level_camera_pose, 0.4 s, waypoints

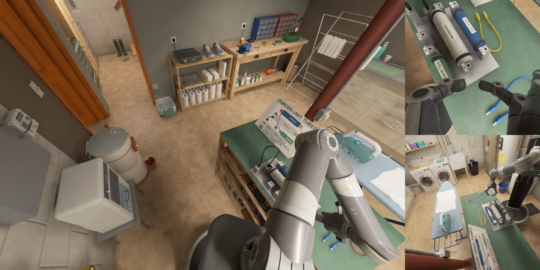R 613 860 189, 8 83 55, 99 -1 -12, 24, tips 0 -25 158, 30 124 157, 0 23 160, -30 124 157. Base. Camera 998, 0 76 65, 100 0 0
R653715297508583555599499488024t500500500i500500500m500500500r500500500 B500500500

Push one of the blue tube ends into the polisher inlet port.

R652718297527574562593496464025
